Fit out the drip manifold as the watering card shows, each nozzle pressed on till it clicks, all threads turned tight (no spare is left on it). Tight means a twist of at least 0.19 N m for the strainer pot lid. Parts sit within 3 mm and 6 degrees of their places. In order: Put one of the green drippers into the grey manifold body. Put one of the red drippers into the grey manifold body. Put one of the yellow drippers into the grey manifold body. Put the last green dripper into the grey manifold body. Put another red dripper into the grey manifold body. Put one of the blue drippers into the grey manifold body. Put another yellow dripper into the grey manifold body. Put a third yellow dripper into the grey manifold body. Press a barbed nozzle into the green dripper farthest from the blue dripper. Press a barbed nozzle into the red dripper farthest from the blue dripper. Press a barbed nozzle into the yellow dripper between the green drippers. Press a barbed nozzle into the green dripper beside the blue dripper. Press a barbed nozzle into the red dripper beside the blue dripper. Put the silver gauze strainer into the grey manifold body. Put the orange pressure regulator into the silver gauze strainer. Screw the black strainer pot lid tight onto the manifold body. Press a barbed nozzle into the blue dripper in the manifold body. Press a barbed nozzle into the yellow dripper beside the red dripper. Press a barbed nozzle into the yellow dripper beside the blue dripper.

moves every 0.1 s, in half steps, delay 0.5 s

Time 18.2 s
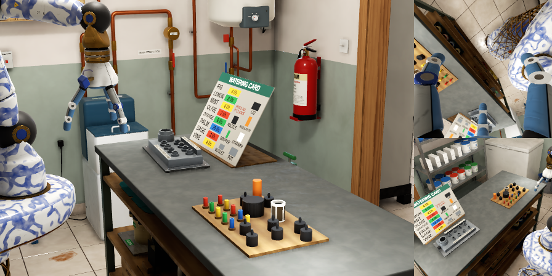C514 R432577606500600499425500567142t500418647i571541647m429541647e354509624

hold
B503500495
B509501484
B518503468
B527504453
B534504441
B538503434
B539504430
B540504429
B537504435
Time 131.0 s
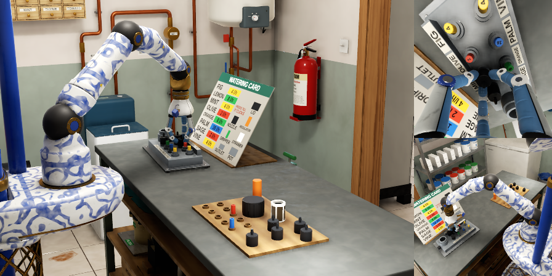C514 R474632774500600500423500564026t500481647i519511646m481510647e436534711

R506460478500510500500i508504501m493504501
R516452457500520500500t500494500
R529456426500524500500
R538468399499526503500
R544478382499526503500m500501500e489460440
R546486377498524501500
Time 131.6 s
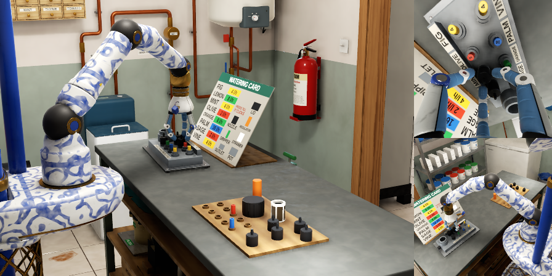C514 R475627773500600500425500566045t500470646i527515646m473515646e435532709

R547490374498524501500
R547494374498526501500
R546498377498526501500
R548500376498526501500
R548500376500526500500
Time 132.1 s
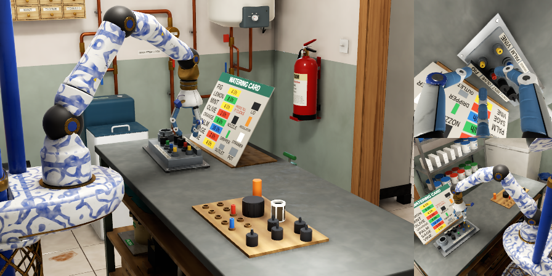C514 R483619750500600501440499580048t500468646i528516647m472516647e434523697

R548502376499524498500
R546502377497524499500
R546504377498526501500
R546506377498526501500
R548506376500526500500
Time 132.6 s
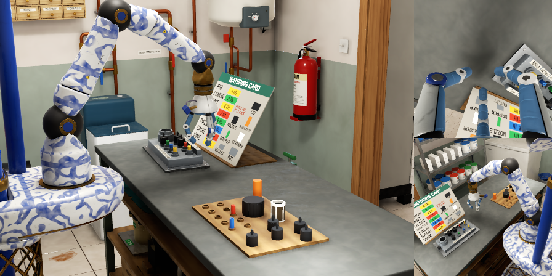C514 R497618713500600501463499593048t500468646i528516647m472516647e433516681

R548506376499526498500
R546508377497524499500
R546510377498524501500
R546510377500526500500e541530467
R546512377499526498500
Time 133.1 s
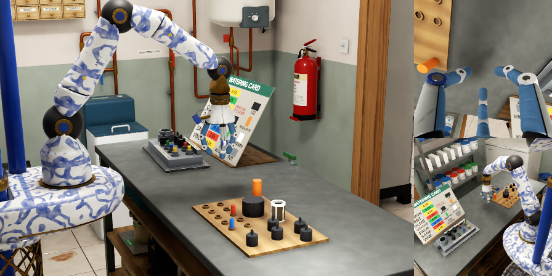C514 R509619680500600501486499599048t500468646i528516647m472516647e439517671

R546512377499524498500
R547514374497526499500
R546518377497526499500
R545520379499526498500
R542522387499524498500
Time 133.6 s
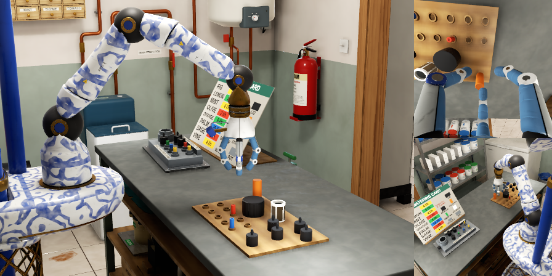C514 R521622648499600501509499600048t500468646i528516647m472516647e449525661

R538524404499524498500
R529526426499524498500
R519526454499516498500
R510524477
R504514494
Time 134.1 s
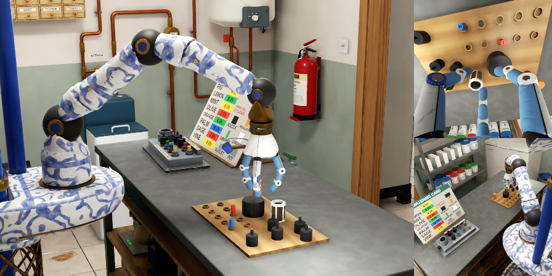C514 R533627615499600501531500595048t500468646i528516647m472516647e462540646

hold
R500500500
hold
R500504500t500502501i498499500m503498500
R499520498t500504501i496498500m505497500
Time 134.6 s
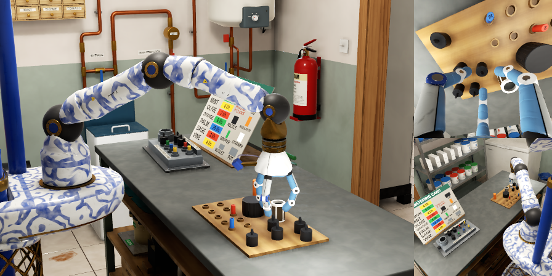C514 R537633604499600501542500591048t500468646i528516647m472516647e467551640

R499538496t500504500
R499540498t500506500i496497500m505497500
R500532500t500506500i496497500m505497500
R500518500t500505500i496497500m505497500
Rt500506500i496498500m505497500
Rt500506500i495498500m505497500
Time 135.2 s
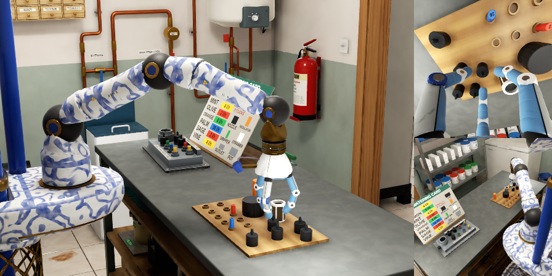C514 R537636604500600500542500591042t500471647i526515647m475515647e468552639

Rt500505500i495498500m505497500
Rt500501499i499499499m502499499
R500498500t500507496i491494495m510494494
R500486500t500514493i483490491m517490490
R499472503500498500500t500518491i478488487m522487486
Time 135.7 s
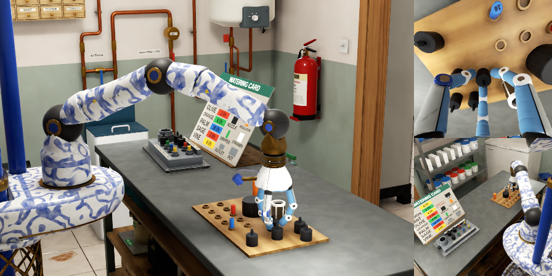C514 R537642603500600500542500591028t500479647i521512647m482511647e468554639

R492452514500490500500m521488488
R486440531500482500500i479488488
R471440563500480500500
R457450594500478500500e458416562
R449462610500478500500
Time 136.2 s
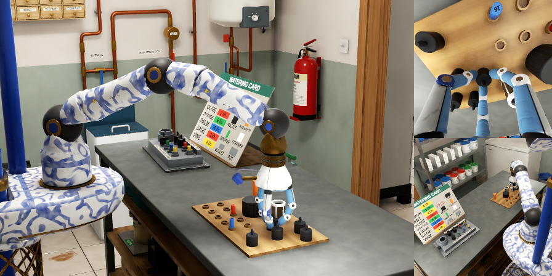C514 R537640604500600500542500591023t500481646i519510646m484509646e468552639

R445472618501478502500
R442480621499478503500
R443484623499478503500
R443488623501478502500
R445490622501478502500
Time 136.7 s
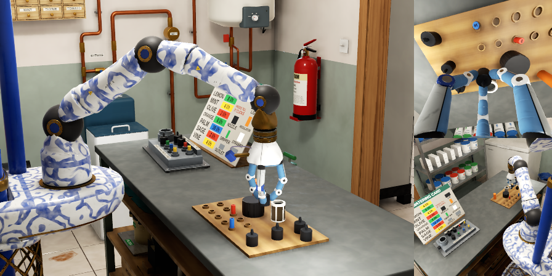C514 R530626619501600500526500596022t500482646i519510646m484509646e458534651

R443492623501476502500
R443494623501476502500
R443496623501478504500
R443496623501478504500
R442498621501478502500
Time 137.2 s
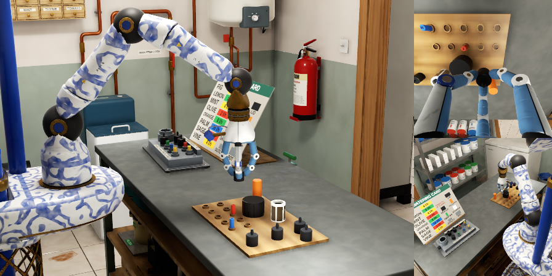C514 R516622651501600500506500600022t500482646i519510646m484509646e443520664

R442498621503478501500
R444498621503478501500
R445498622501478502500
R445502622501478502500
R445502622500478500500
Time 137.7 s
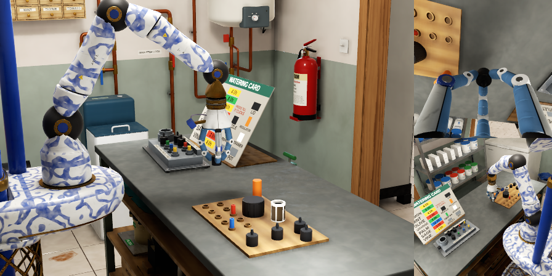C514 R501620684500600499485501599022t500482646i519510646m484509646e432514672

R444502621502478499500
R444502621503478501500
R444504621501476502500
R444504621500476500500e498520556
R443506619502478499500e497522559
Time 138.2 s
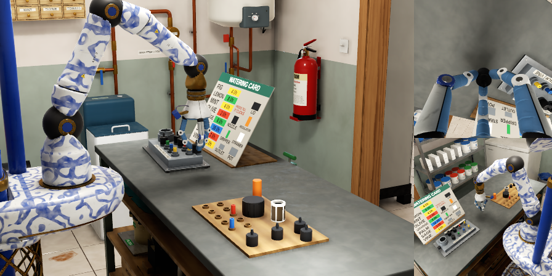C514 R486620716500600499465500594022t500482646i519510646m484509646e427514681

R447506611503478501500e501526558
R456508597503478501500
R464510578502480499500
R475510553502488499500
R485508532
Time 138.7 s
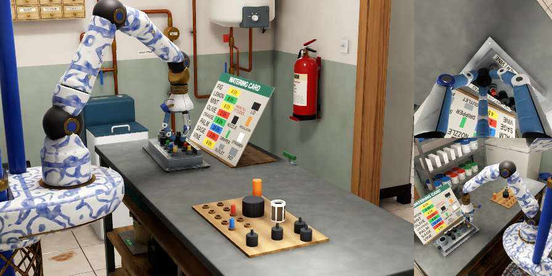C514 R471621748500600499446501584022t500482646i519510646m484509646e427519695

R495504515
hold
R500500500
hold
hold
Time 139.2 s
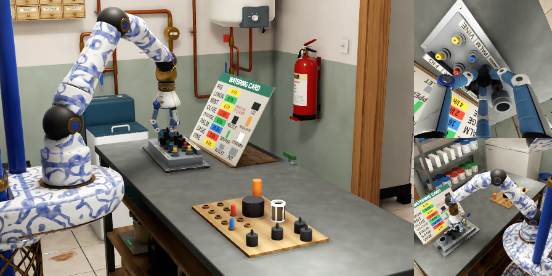C514 R462624769500600499434501575022t500482646i519510646m484509646e428525706

R504504499
R506508500
R504512500
R502516499
R499518498
R500520500
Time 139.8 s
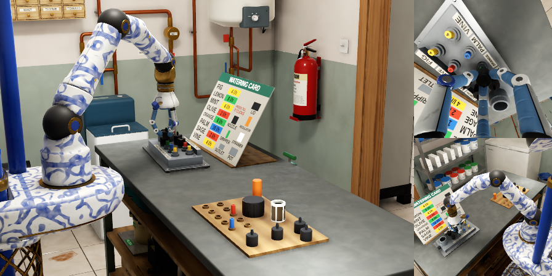C514 R461624771500600500434500575022t500482646i519510646m484509646e428525706

R500518500
R500516500
R499514498
R500518500
R500522500
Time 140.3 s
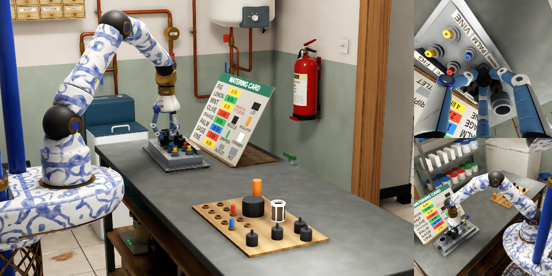C514 R462628770500600500434500575022t500482646i519510646m484509646e429527707

R500524500
hold
hold
R500504500
R500496500
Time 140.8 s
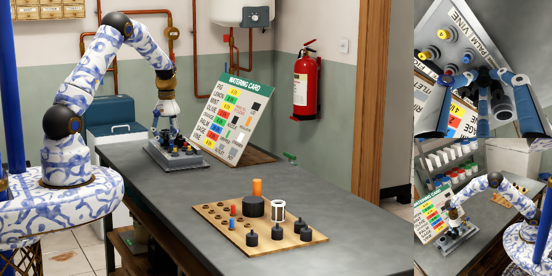C514 R462631771500600500434500575022t500482646i518510646m484509646e430527708

R500496500
hold
hold
R500500500t500508496i489494495m511493494
Rt500501500i499500500m501500500
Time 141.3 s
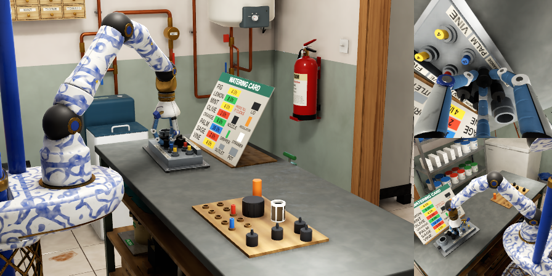C514 R462632771500600500434500575022t500482646i519510646m484509646e430528708

Rt500499500i501500500m499500500
Rt500499500i501501500m499501500
Rt500498500i501501500m499501500
Rt500498500i502501500m498501500
R500488500t500491500i508505500m491505500
R500474496t500489500i509505500m490506500
R506460478500498500500i506504500
R514452454i502501500m496502500
R526460423
R535472396
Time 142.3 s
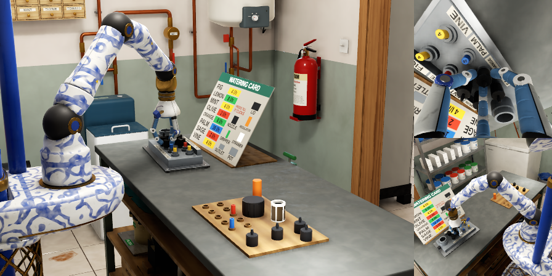C514 R462631771500600500434500575032t500477646i523513646m480512647e430527708

R540484381
R540490377
R541494374
R542498372
R543500374
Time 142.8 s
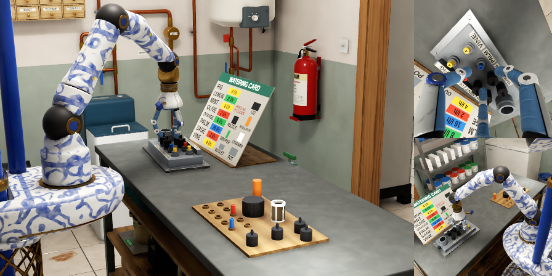C514 R467621755500600501434500575049t500468646i528516646m472516647e427519696

R542502372
R541504374
R543504374
R543506374
R542506372
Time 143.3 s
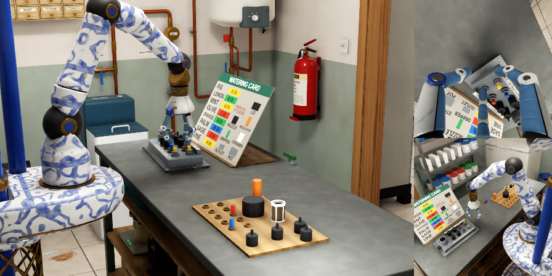C514 R478620722500600501434500575049t500468646i528516646m472516647e425512680

R539508375
R541508374499500498500
R541508374
R542508376e530514473
R543510374
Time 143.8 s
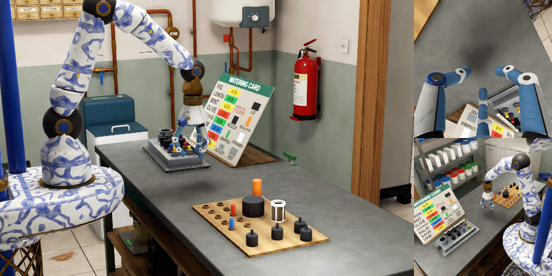C514 R488621688500600501433499575049t500468646i528516646m472516647e426511669

R543510374
R541510374
R541510374
R541512374
R543512374
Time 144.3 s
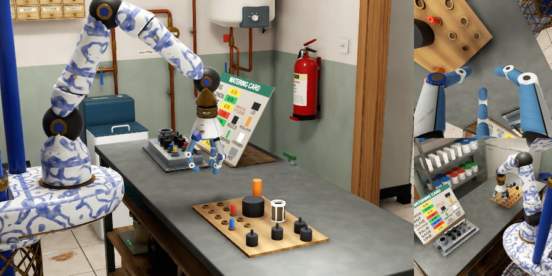C514 R499624655500600501433499575049t500468646i528516646m472516647e433514661

R542514376
R542514376
R541514379
R538516384
R535516403
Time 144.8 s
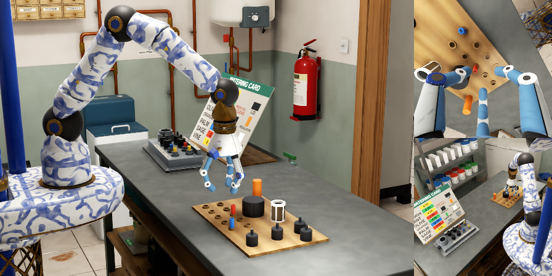C514 R510627621499600501433499575049t500468646i528516646m472516647e445523647

R528514423
R520512447
R514512469
R508508486499498498500
hold
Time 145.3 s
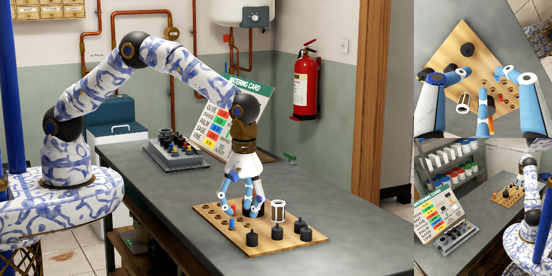C514 R520631590499600501433499575049t500468646i528516646m472516647e456540630

hold
hold
R498518501t500505500i496498500m505497500
R498536501
R498540501e510512505
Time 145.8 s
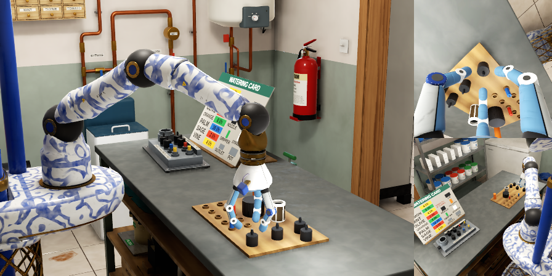C514 R523633582500600501433499574049t500468646i528516646m472516647e458547625

R498530501t500505500i496498500m505497500e509510505
R500516500i496498500m505497500e505506502
R499506498t500504500i496498500m505497500e500502500
Rt500505500i496498500m505497500e498498501
Ri496498500m505497500
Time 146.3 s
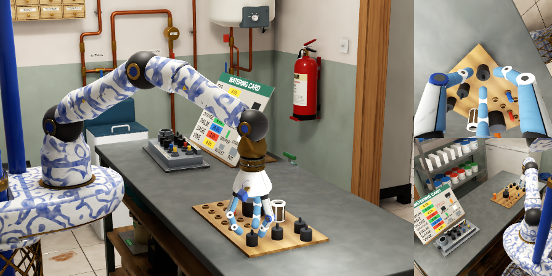C514 R522639582500600501433499574040t500472646i525515646m476514647e459549625

Rt500505500i496498500m505497500
R500498500t500501500i500499500m502499499
R500486500t500507497i492495496m509495495
R500474504t500513493i484490491m517490489
R494466528t500517491i478488487m521487486
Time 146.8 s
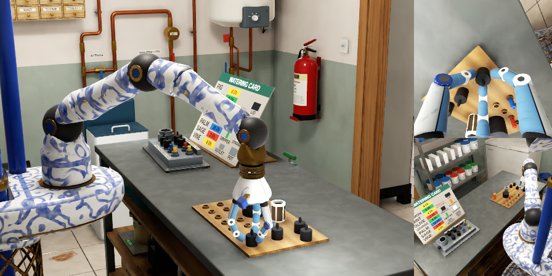C514 R522641582500600500433500574027t500479647i520512646m483510647e460549626

R486464557i479488488m520488487
R478468588m519488488
R472472610
R468478622501498502500
R468482626
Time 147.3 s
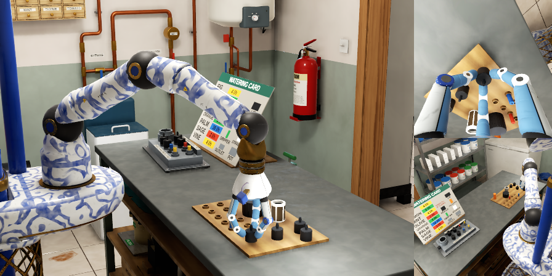C514 R522637584500600500433500574023t500481646i519511646m486509646e459546627

R469486628501498502500
R467486631
R467488629
R467490629501498502500
R466490632
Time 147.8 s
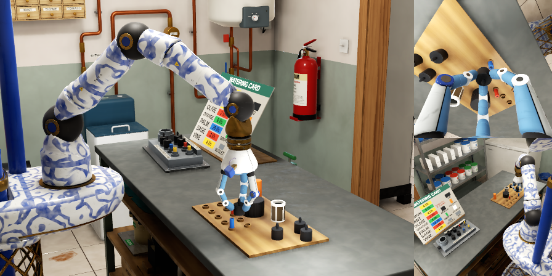C514 R515630613501600500432500574022t500481646i519511646m486509646e450528643

R466490632
R467490631
R469492630501498502500
R469492628
R467492629503498501500e480494547
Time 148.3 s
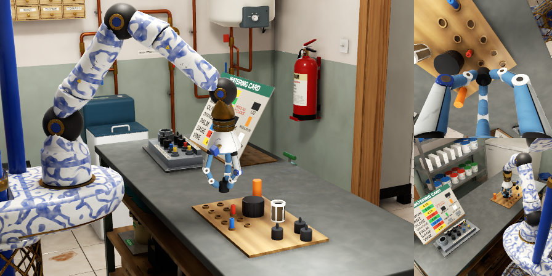C514 R506627647501600499431501573022t500481646i519511646m486509646e440518658

R467492631
R467494629501498502500
R467494629
R467496629
R467496629i479488488m518488489
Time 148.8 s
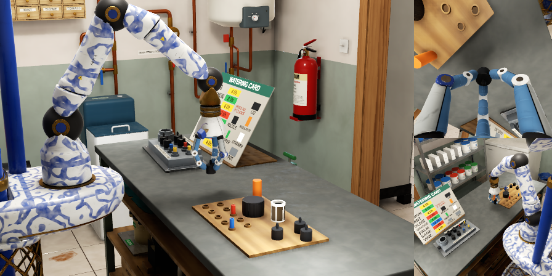C514 R498625681501600500430501572022t500481646i519511646m486509646e433514670

R469496628502498499500
R468496626
R467496629503498501500
R467498625
R470498621502498499500
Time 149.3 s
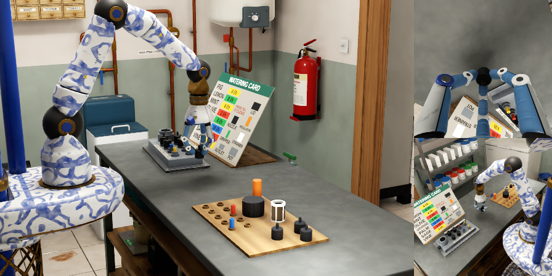C514 R489624716500600499430501571022t500481646i519511646m486509646e431516682

R474500603502498499500
R478502582
R486506557
R490508536
R496504517
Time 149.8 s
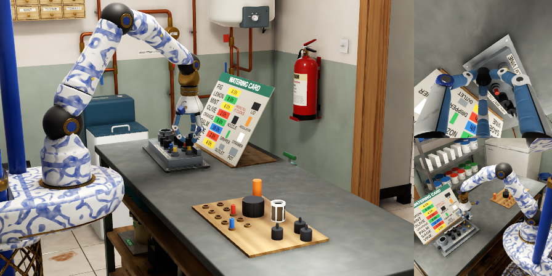C514 R481623749500600500429500570022t500481646i519511646m485509646e433522696

hold
hold
hold
hold
R502504499
